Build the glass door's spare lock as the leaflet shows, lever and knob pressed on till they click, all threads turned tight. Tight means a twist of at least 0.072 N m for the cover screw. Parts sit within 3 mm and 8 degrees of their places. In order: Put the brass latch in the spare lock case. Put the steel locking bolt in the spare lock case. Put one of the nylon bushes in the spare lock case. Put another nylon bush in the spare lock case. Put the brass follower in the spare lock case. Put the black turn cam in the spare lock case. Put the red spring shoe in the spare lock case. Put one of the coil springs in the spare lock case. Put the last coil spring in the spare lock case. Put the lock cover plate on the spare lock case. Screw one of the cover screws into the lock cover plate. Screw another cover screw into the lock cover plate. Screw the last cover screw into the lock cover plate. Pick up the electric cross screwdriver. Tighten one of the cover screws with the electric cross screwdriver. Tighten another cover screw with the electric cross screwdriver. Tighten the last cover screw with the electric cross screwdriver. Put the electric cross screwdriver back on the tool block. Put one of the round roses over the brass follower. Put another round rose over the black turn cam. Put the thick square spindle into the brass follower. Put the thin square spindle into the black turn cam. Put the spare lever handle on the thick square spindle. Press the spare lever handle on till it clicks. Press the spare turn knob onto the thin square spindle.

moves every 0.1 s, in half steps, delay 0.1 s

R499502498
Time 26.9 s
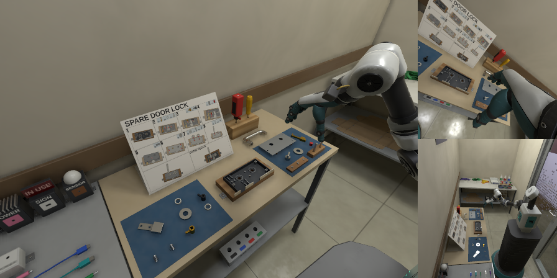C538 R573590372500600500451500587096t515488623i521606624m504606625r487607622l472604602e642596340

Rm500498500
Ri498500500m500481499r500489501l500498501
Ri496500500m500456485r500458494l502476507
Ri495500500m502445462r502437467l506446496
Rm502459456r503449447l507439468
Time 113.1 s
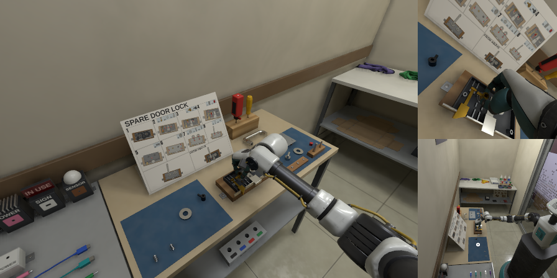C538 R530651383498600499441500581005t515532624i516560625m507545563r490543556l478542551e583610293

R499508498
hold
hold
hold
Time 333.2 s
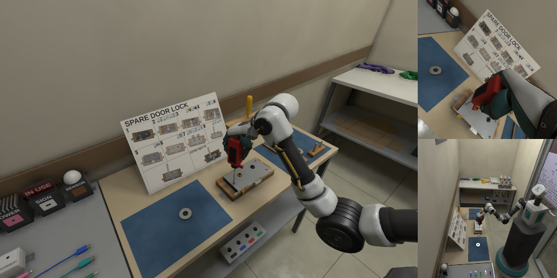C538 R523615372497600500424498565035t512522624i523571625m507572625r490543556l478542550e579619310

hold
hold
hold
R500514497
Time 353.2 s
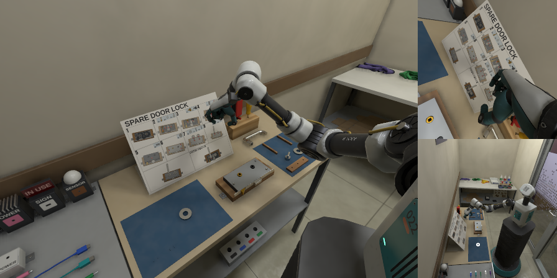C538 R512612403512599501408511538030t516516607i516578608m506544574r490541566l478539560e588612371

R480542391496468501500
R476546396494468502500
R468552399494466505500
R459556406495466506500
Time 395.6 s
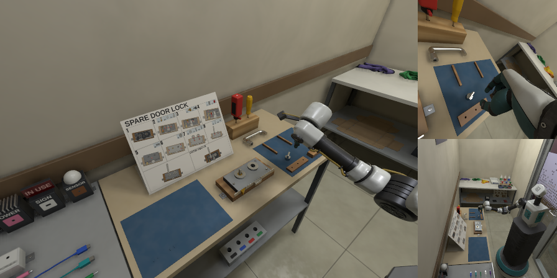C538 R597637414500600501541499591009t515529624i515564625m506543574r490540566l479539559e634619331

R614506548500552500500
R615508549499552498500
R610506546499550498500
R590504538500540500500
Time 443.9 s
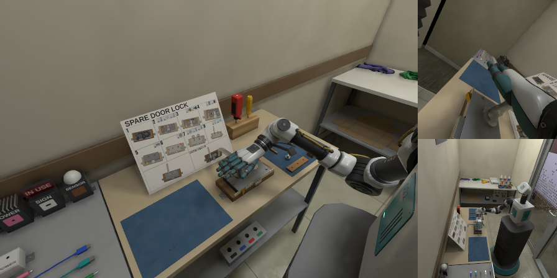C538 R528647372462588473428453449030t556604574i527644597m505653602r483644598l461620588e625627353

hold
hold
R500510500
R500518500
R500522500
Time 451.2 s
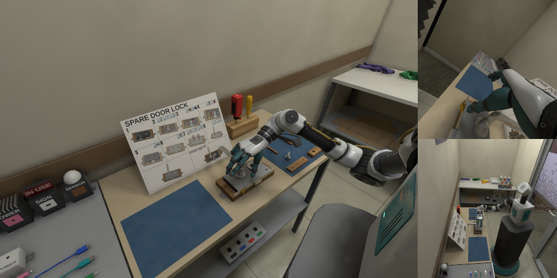C538 R529635371462588473428453449095t529499626i524608623m506609625r490541575l477539571e629622358

Rt492494498r500500494l502500494
Rm500499500l501501498 B499499500
Rt496500500r500500498l500500499 B496496500
B492491500
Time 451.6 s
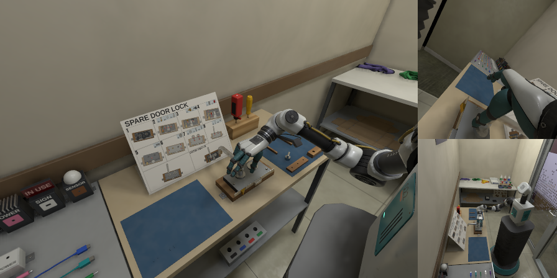C538 R530635371462588473428453449096t516488623i524606624m506607625r490540566l479539560e630622359

B487485500
B483480500
B480477500
B477474500
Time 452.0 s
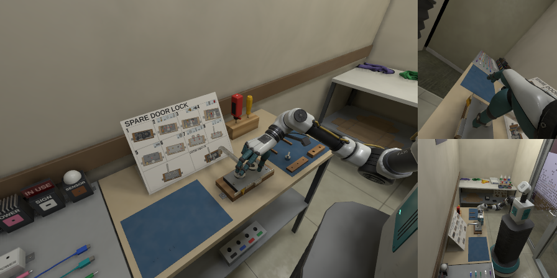C538 R540635373462588473428453449096t515488623i524606624m506606625r490540567l479539560e640622360

B475471500
B472468500
B471466500
B470465500
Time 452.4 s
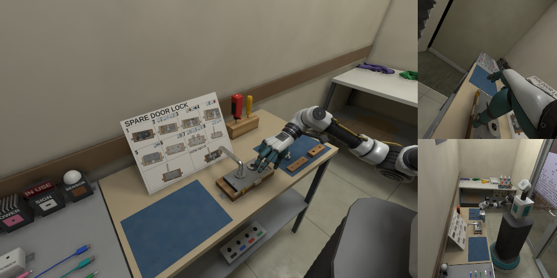C538 R555635375462588473428453449096t515488623i524606624m506606625r490540567l479539560e653622362

B470465500
B470466500
B471467500
B473469500
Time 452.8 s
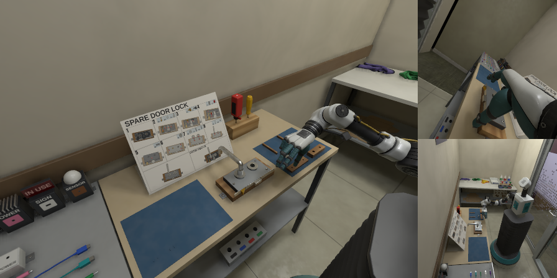C538 R577635378461588473428453449096t515488623i524606624m506606625r490540567l479539560e677622366

B476472500
R497502500 B479475500
B482479500
B485483500
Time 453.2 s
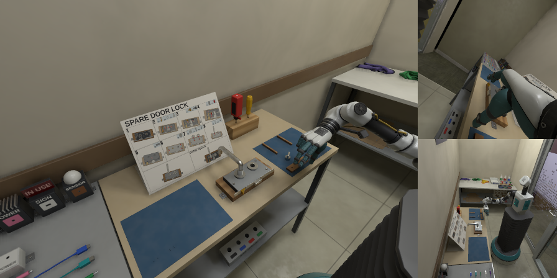C538 R591635381461588473428453449096t515488623i524606624m506606625r490540567l479539560e691622369

B489487500
B493492500
hold
hold
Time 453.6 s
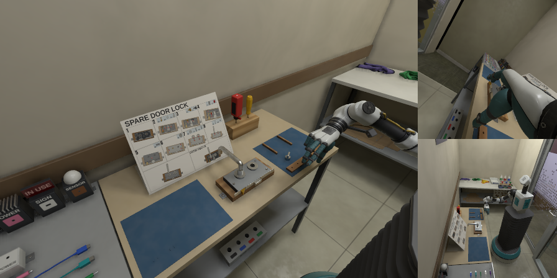C538 R597635382461588473428453449096t515488623i524606624m506606625r490540567l479539560e696622369

R497504502500504497500t500501500i500499500m500498500
R494508522500522490500t500512501i500489501m500487500
R490514540501540482500i500486501
R487518549501552477500t500515500i500487500m500487500
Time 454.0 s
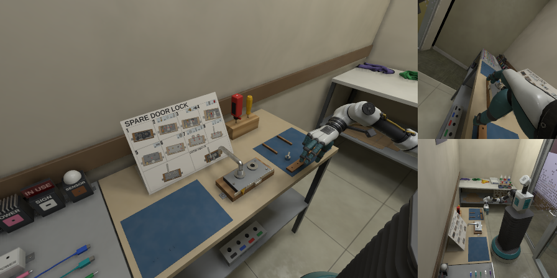C538 R595636385463590477421457456089t515495624i524598625m506599625r490540567l479539560e697622369

R485520551501554474500t500513500i500489500m500488500
R483518552501556474500t500514500i500488500m500488500
R482518553503556473500t500515500i500488500m500488500
R483520555503556473500t500513500i500488500m500488500
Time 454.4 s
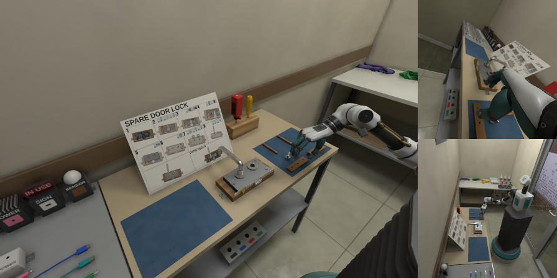C538 R593640396473596489405472490057t515511624i524582626m506583625r490540567l479539560e690628363

R483518555503554473500t500510500i500488500m500488500
R483518555503556473500t500509500i500488500m500488500
R483518552501554474500t500508500i500495500m500490500
R485518543502546479500t500504500i500495500m500495500
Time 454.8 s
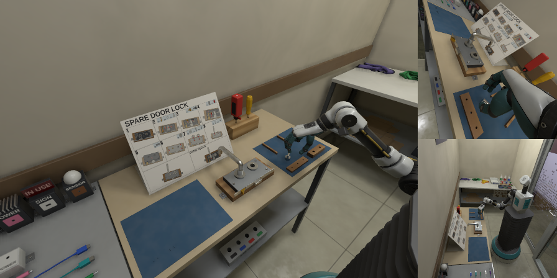C538 R590643408488599497404490527029t515524624i524568626m506568625r490540567l479539560e672633355

R489514533503534483500t500502500i500497500m500497500
R494510522503522488500t500499500i500499500
R496506515501516492500t500505499i500497499m500497499r500501499l500500499
R498502507501508494500t500502500i500499500m500499500
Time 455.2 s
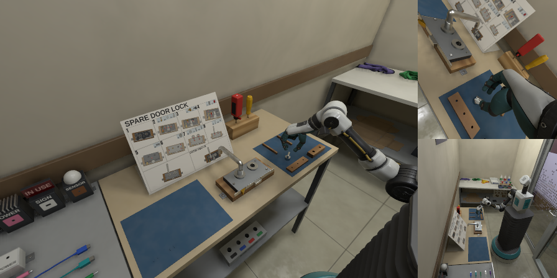C538 R588646414499600500412499547022t515527624i524565626m506564625r490540567l479539560e659634351

R498502501t500505499i500496499m500498499
Rt501510497i499494498m500495498r500500497l501501498
Rt500499500i500501500m500501500r500500501l501500500
Rl500500501
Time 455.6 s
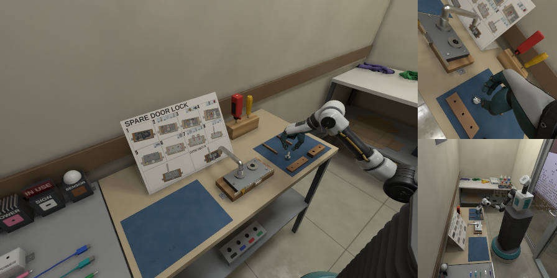C538 R588646415500600500413500549009t516536622i523560624m506560624r490541564l479539558e656633351

Rt499494502m500504502r500500502
hold
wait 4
R502502499
hold
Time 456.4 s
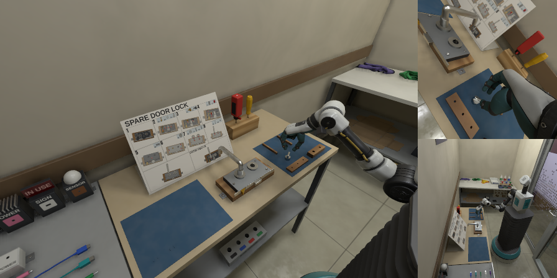C538 R588646415500600500413500549020t515529624i524564625m506564626r490540566l478539560e656633351

hold
hold
R500512500500496500500
R503522500501494502500
R503530500501492502500
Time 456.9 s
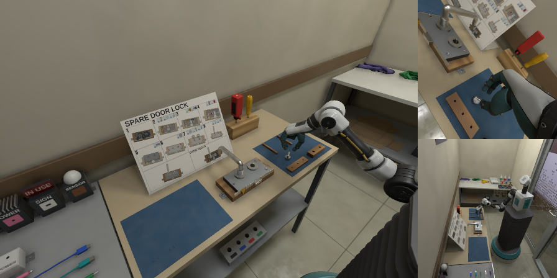C538 R589647415500600500412500548020t515529624i524564625m506564626r490540566l478539560e658633351

R503530500500492500500
R502526499500494500500
R500522497
R499520498
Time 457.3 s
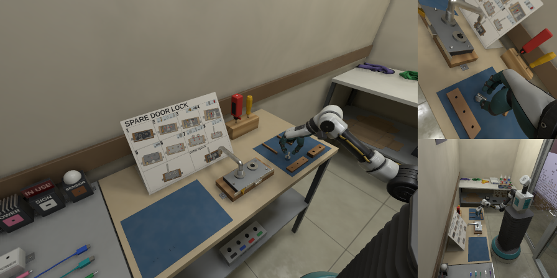C538 R589652416500600500410500544020t515529624i524564625m506564626r490540566l478539560e660634351

R499518498
R499514498
R499508498
R499504498
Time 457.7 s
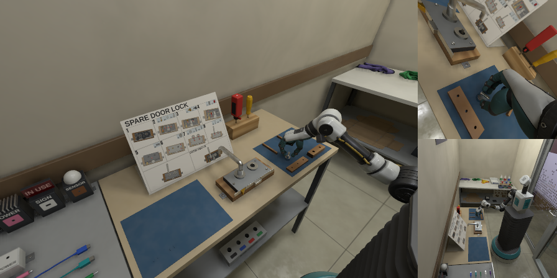C538 R589656416500600500410500544020t515529624i524564625m506564626r490540566l478539560e661634350

hold
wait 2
Rt500505500i500496500m500494500
hold
Rt500505500i500496500m500494500
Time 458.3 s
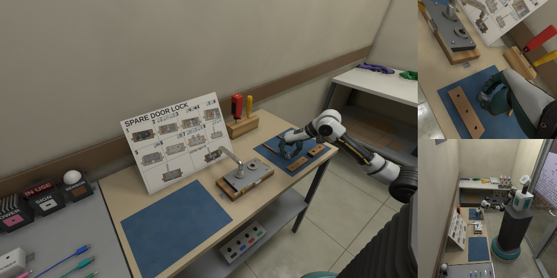C538 R589656416500600500410500544015t515532624i524562625m506561626r490540566l478539560e661634350

Rt500504500i500496500m500494499
Rt500504500i500496500m500494500
Rt500504500i500495500m500495500
Rt500499500i500495500m500500499
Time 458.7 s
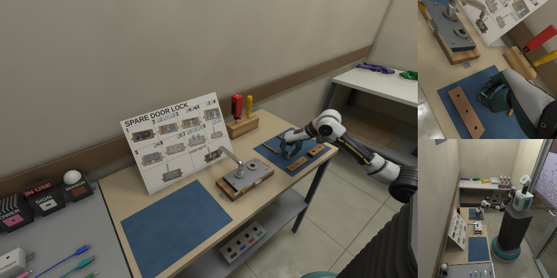C538 R589656416500600500410500544006t515535625i524558625m506556626r490540566l478539560e661634350

Rt500506498i499498499m500498498r500500499
Rt501512496i499497498m500495497r500500497l501500498
Rt502517494i499496498m499493497
Rt502515495i499495498m499493497r500500497l501500497
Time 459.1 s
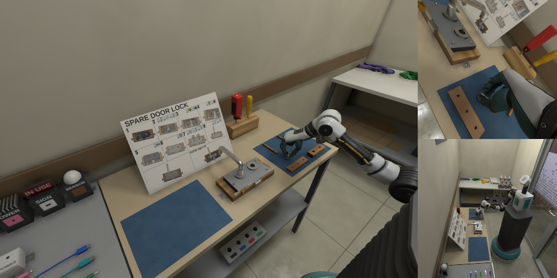C538 R589656416500600500410500544004t515536624i524556625m507555625r490541565l479539559e661634350

Ri499494498m499492497r500500497l501500497
hold
Rr500500497l500500498
Rt501514495r500500497l500500498
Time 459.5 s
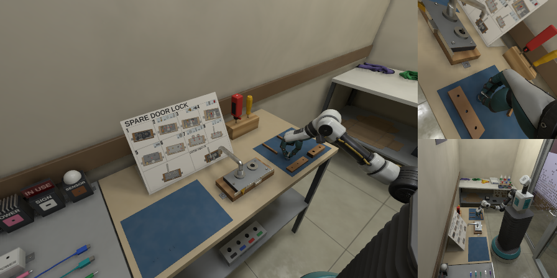C538 R589656416500600500410500544003t515537624i524556625m506554625r491540561l479539555e661634350

hold
R500496497r500501497l500501498
R500488497
R499476498
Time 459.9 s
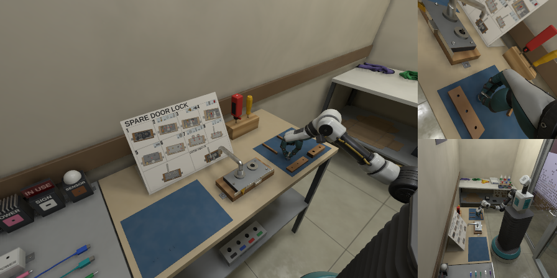C538 R589655415500600500410500544003t515537624i524556625m506554626r491541558l479540553e661634350

R499464498r499501499l500501499
R496436498
R487414492500496500500
R461428481500476500500r500501499l500501499
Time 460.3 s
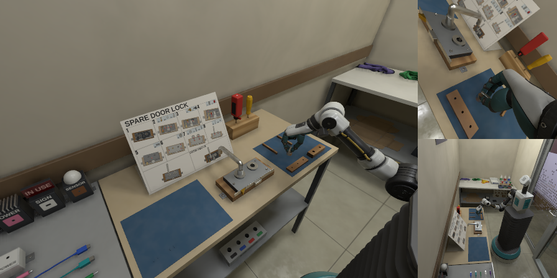C538 R588643415499600500410499543003t515537624i524556625m506554626r490542557l478541552e657632354

R435462466500454500500
R415486458500438503500
R407496454500436503500
R404500454500436503500
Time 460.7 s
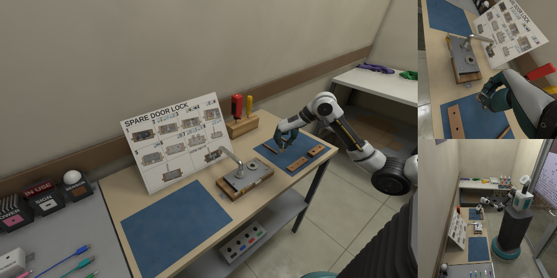C538 R575638409499600500401499512003t515537624i524556625m506554626r490542556l478542551e647628355

R404500454500436503500
R404500454501436504500
R407500454501438504500
R424500461500448503500
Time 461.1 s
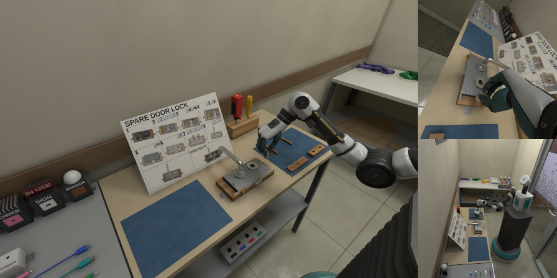C538 R553638398497600499407497462003t515537624i524556625m506554626r490542556l478542551e626616356

R443500470500462503500
R466500480500476503500
R477500485500484503500
R490500493501492502500
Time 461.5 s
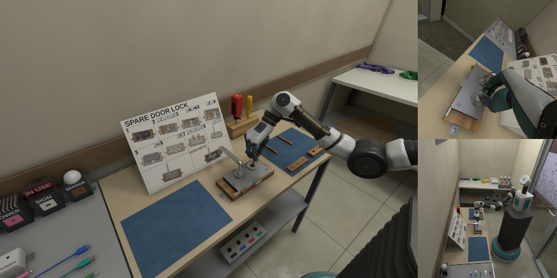C538 R545638394496600497417496445003t515537624i524556625m506554626r490542556l478542551e620610357

hold
R500500500
hold
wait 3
R500504497500496500500
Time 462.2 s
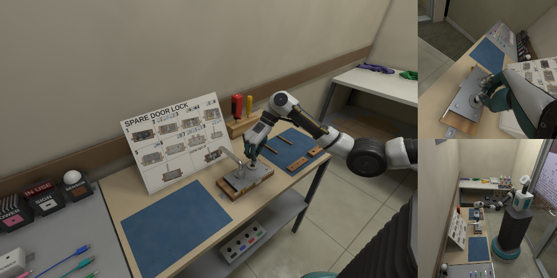C538 R544637393496600498418495443003t515537624i524556625m506554626r490542556l478542551e618608357

R499508498500488500500
R499510498503486500500
R500510500503488500500
R500512497502492499500
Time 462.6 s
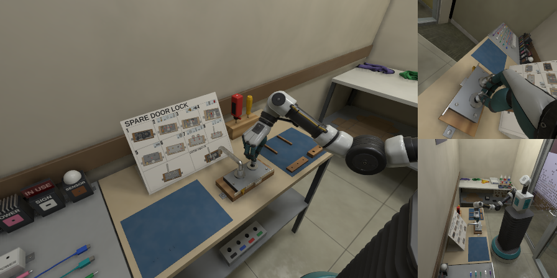C538 R544639393496600498422496438003t515537624i524556625m506554626r490542556l478542551e618607358

R499508498500496500500
R499508498
R499508498
R500512497
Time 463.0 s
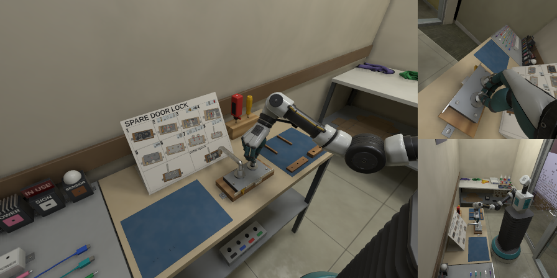C538 R544641394496600498424496435003t515537624i524556625m506554626r490542556l478542551e617606358

R500512497
R500510497
hold
Rt500513496m500492496
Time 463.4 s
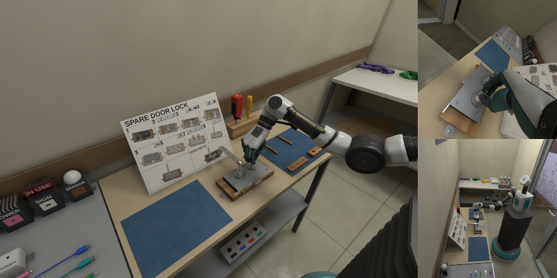C538 R544643393496600498424496435003t515537624i524556625m506554626r490542556l478542551e617606358

hold
hold
R500504497
R500510497
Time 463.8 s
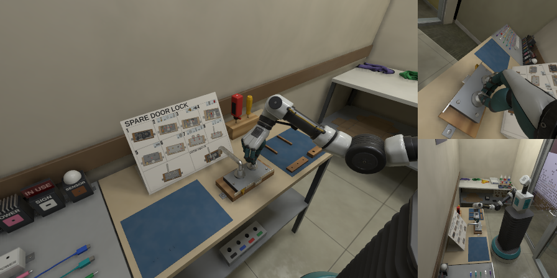C538 R544643393496600498424496435003t515537624i524556625m507554625r490542556l478542551e617606358

R500516497
R500520497
R500524497
R500526497
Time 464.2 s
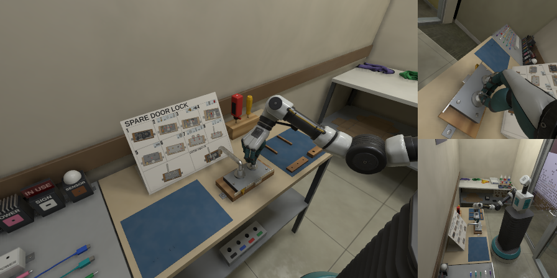C538 R544643393495600499424496435003t515537624i524556625m507554625r490542556l478542551e618606358

R500526497
Rt501514495m499494497
hold
hold
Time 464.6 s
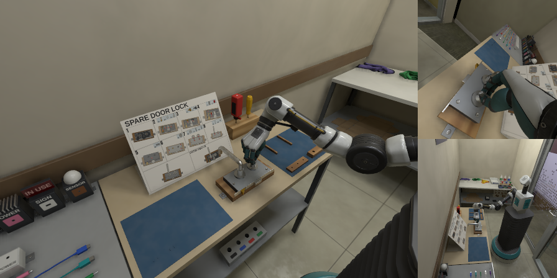C538 R543644394495600499424496435003t515536624i524555625m507554625r490542556l478542551e617606358

hold
R500520497
R502514496
R502508496
R500506497
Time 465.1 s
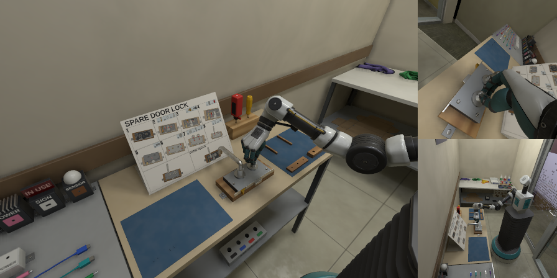C538 R544644393496600499424496435003t515536624i524555625m507554625r490542556l478542551e618606358

hold
hold
R499502498t500507498i499497499m499497499
Rt499500500i500499500m500499500
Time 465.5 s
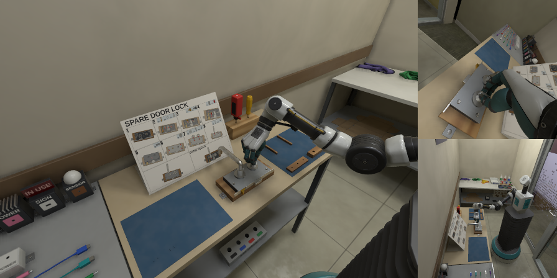C538 R544643393496600498424496435003t515536624i524556625m507554625r490542556l478542551e618606358

Rt500498500i500502500m500502500
Rt500496500i500504500m501504500
Rt500494500i500507500m500509500r500499502l500499501
Rt499494500r500497503l500500503
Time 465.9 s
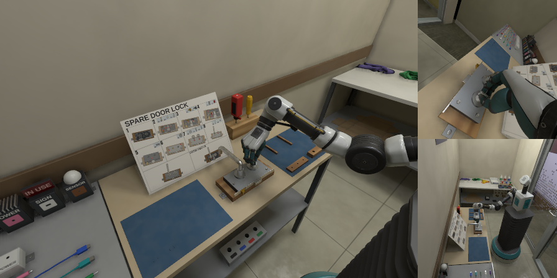C538 R543644393496600498424496435011t516533624i524560625m507559625r490542556l478542551e617606358

Rt499494500r500498506l500499503
Rt500498500r500499504l501498506
R502498499t500501500r500500503
R503492498r500500502l500500503
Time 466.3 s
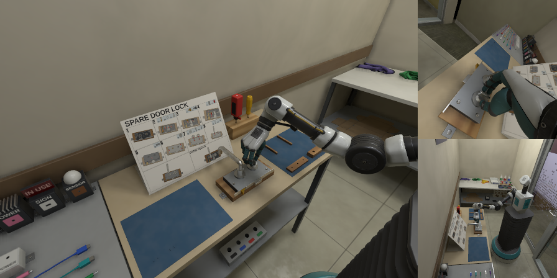C538 R543644393496600498424496435021t515528624i524563625m507564625r490540562l478540556e617606358

R503486498t500502500r500500502l500500502
R502480499r500500502
R500470497r500500502
R500454497r500500502
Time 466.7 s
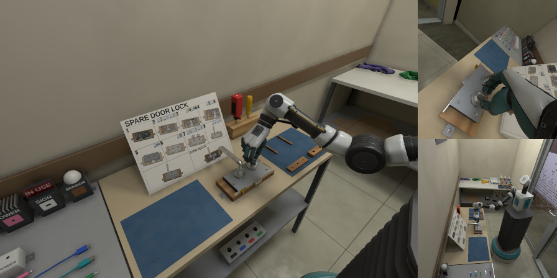C538 R544640394496600498424496435018t515530624i524563625m507564625r490540564l478539559e618606358

R500452497
R500462497
R500480497
R499492498
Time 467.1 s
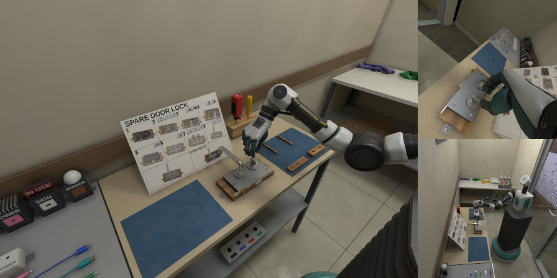C538 R544631393496600498424496435018t515530624i524563625m507564625r490540566l478539559e616604359

hold
hold
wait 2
R500462497t500488500i500512500m500512500
R500428497t500479500i500521500m500521500
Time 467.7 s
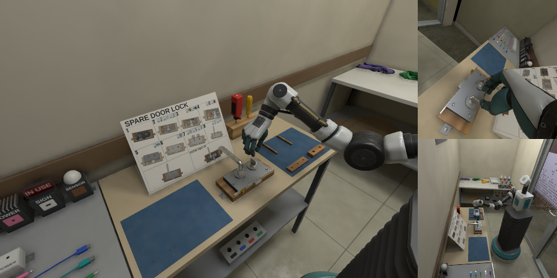C538 R544631394496600498424496435019t515530624i524564625m507564625r490540566l478539559e616603360

R500418497
R502440496
R500460497
R499472498
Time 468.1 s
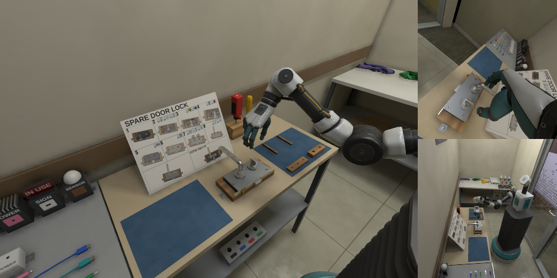C538 R544617393496600498424496435058t515510624i524583625m507584625r490540566l478539559e614599361

R500486497
hold
hold
hold
